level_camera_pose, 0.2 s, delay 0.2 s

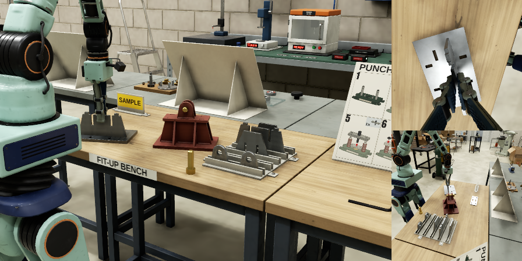R -301 394 1441, 0 100 1, -17 1 -99, 6. Base. Camera 470, 0 29 96, 100 -1 0
R425599610500600501483501401006 B500500500

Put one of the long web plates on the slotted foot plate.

R425599610501600501483501401022
